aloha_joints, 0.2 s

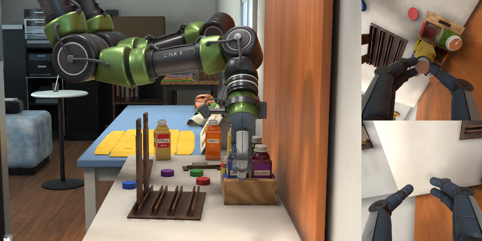R joints 13 19 80 -36 -92 -103, 568 -391 161, 1 7 -100, 7 100 7, 32, tips 0 -25 145, 12 24 147, -12 24 146. L joints -27 21 85 -22 -78 -137, 589 0 200, -7 -5 -100, 96 27 -8, 19, tips 0 21 144, 12 -15 146, -12 -14 146. Torso joints 771. Base. Camera 475 -1487 425, -2 99 -15, 100 2 0
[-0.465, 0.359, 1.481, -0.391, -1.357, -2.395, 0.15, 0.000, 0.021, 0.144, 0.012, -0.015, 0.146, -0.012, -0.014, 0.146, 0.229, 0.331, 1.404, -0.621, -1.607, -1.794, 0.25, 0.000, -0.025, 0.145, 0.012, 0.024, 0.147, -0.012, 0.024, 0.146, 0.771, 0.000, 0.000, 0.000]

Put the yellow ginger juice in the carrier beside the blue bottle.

[-0.465, 0.357, 1.467, -0.393, -1.341, -2.388, 0.03, 0.000, 0.001, 0.136, 0.012, 0.004, 0.137, -0.012, 0.002, 0.139, 0.229, 0.331, 1.405, -0.621, -1.607, -1.794, 0.25, 0.000, -0.025, 0.145, 0.012, 0.023, 0.146, -0.012, 0.024, 0.146, 0.772, 0.000, 0.000, 0.000]
